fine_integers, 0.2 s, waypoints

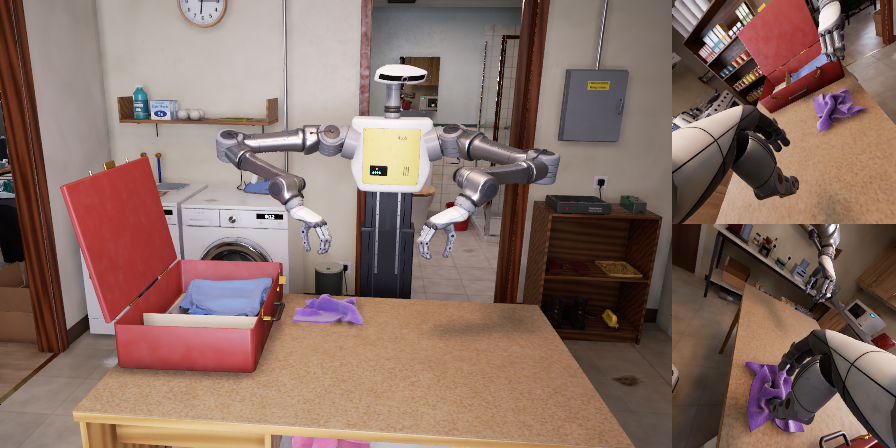R 485 -241 184, 5 8 -100, 46 88 10, 45, tips 14 20 134, 25 82 135, 6 82 135, -12 82 132. L 663 131 243, 3 -7 -100, -35 93 -8, 47, tips 13 -19 134, 25 -82 135, 7 -82 135, -11 -83 132. Base. Camera 2147 -31 729, -96 -8 -27, -9 100 1
48495,-24097,18431,7409,30240,1452,4540,1360,2000,13353,2529,8151,13500,641,8169,13535,-1172,8215,13165,66305,13079,24260,-5607,30708,-1229,4716,1339,-1901,13409,2476,-8237,13544,662,-8237,13510,-1124,-8278,13156,0,0,0

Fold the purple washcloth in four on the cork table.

51326,-22296,19529,6760,30458,1279,4619,1417,2050,13359,2526,8161,13499,641,8269,13535,-1172,8315,13165,64035,10076,22858,-4939,30852,-1225,4736,1375,-1925,13412,2471,-8185,13542,658,-8159,13505,-1119,-8215,13157,10,-5,3
